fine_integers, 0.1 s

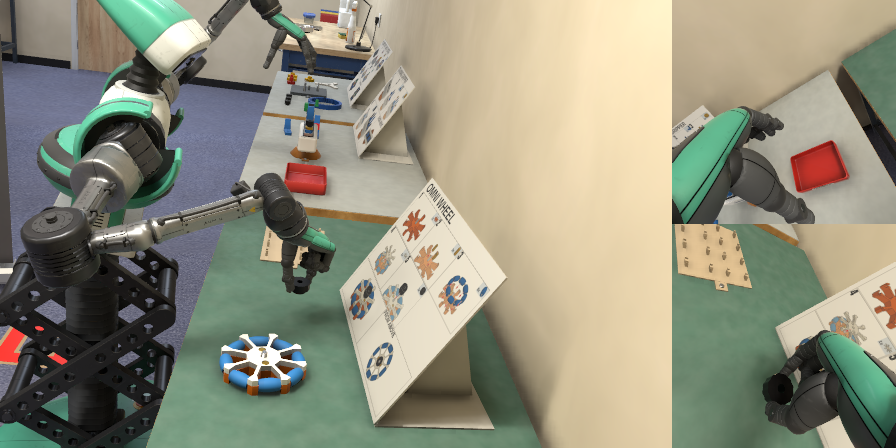R 385 -373 85, 1 1 -100, 78 63 2, 20, tips 15 21 124, 15 68 125, 6 45 63, -10 43 56, -22 42 51. L 420 328 348, 0 0 -100, -100 0 0, 96, tips 15 12 123, 21 -106 124, 4 -106 125, -13 -107 122, -28 -104 102. Base. Camera 171 -1469 663, 22 90 -38, 97 -18 13
38464,-37334,8455,13447,28305,230,2008,1528,2126,12435,1459,6798,12508,630,4468,6274,-995,4300,5574,-2168,4157,5104,42006,32828,34833,22211,-22210,9,9600,1507,1200,12308,2107,-10567,12423,400,-10621,12529,-1251,-10689,12155,-2812,-10440,10220,0,0,0

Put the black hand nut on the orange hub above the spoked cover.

36089,-42218,8523,13367,28455,26,508,1633,4190,11939,1757,4831,11924,631,4475,6275,-1008,4330,5552,-2099,4069,5174,41977,32841,34775,22215,-22208,0,9600,1507,1200,12308,2107,-10567,12423,400,-10621,12529,-1251,-10689,12155,-2812,-10440,10220,1,-6,-1
